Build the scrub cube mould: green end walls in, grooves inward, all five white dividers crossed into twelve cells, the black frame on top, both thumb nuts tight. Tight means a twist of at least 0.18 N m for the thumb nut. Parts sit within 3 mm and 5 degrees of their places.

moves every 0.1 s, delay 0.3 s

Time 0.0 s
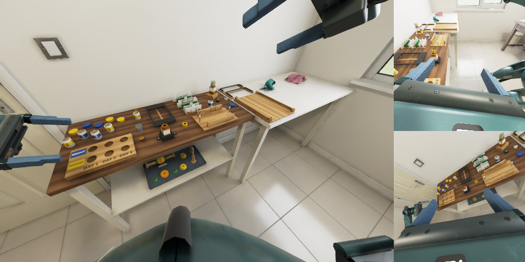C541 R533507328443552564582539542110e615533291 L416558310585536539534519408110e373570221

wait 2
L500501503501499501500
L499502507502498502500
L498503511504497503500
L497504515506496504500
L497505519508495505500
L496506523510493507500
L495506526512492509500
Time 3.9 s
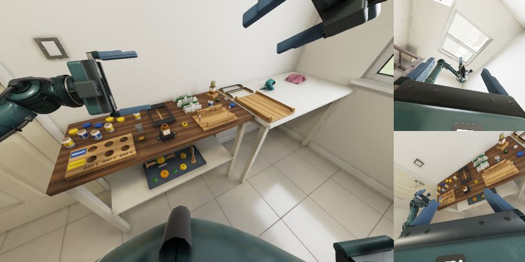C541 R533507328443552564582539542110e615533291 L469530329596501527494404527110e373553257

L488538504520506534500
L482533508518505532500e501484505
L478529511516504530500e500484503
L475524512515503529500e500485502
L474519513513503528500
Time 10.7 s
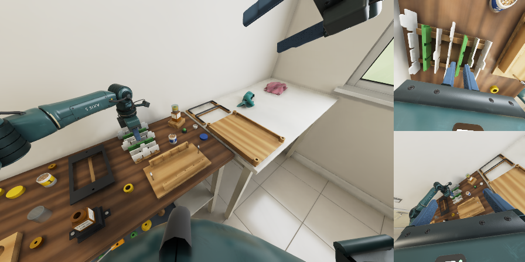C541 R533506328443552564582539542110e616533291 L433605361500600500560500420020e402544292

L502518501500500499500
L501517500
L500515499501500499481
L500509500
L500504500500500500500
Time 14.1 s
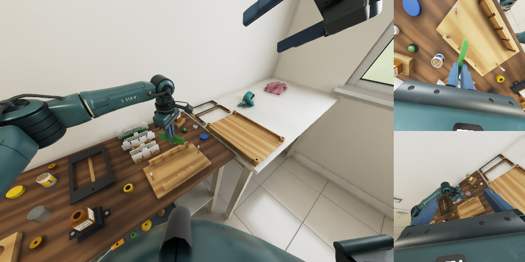C541 R533506328443552564582539542110e615533291 L476595351501600500462500408008e419539301

L526501494500519500500
L526503494500519500500
L524507494500518500500
L516513496500512500500
L507517498500506500500
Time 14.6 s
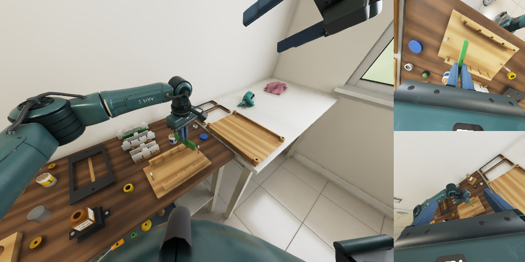C541 R533506328443552564582539542110e615533291 L490595347501600500432501426008e428539304

L502513500
L501506500
L500501500
hold
hold
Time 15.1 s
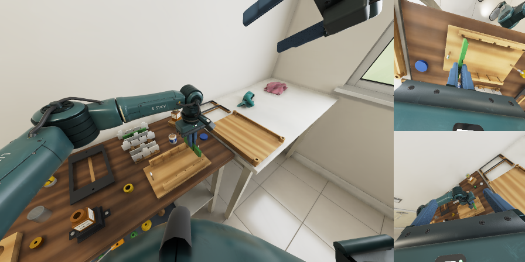C541 R533506328443552564582539542110e616533291 L497601345501600500420500440008e434542304

hold
hold
L502502499500499499500
L504505498500499498500
L503506498
L501505499500500499500
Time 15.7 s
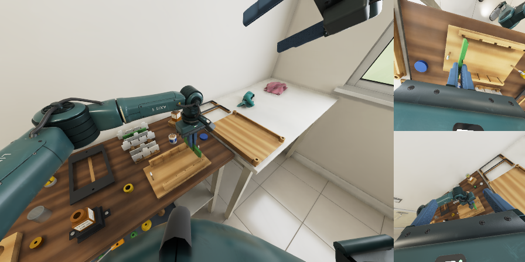C541 R533506328443552564582539542110e615533291 L497602345501600500420501440008e434543304

L500506500
L500508500
L500511500
L500513500
L500516500
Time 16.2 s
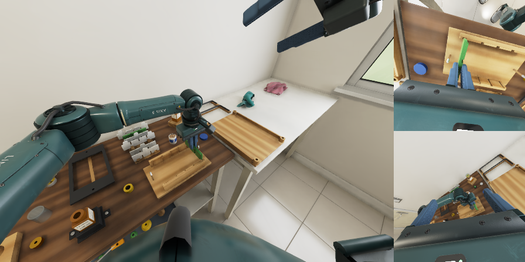C541 R533506328443552564582539542110e616533291 L498605345503600500421502439008e433544304

L500518500
L500515500
L500510500
L500505500
hold
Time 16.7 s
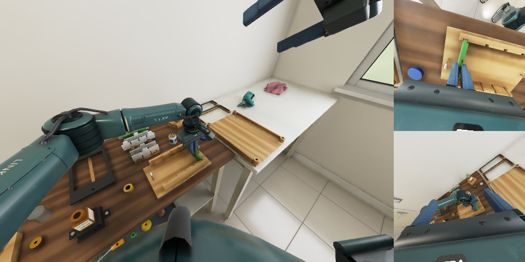C541 R533506328443552564582539542110e615533291 L498613345503600500420502439008e434548304

hold
L500502500500500500510
hold
hold
hold
L500498500
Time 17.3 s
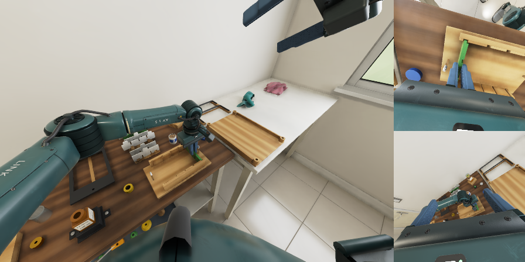C541 R533506328443552564582539542110e615533291 L498614345503600500420502439012e434549304

L500488500
L498477501500499499500
L490470504499495498500
L481471508499490496500
L474481511499485495500
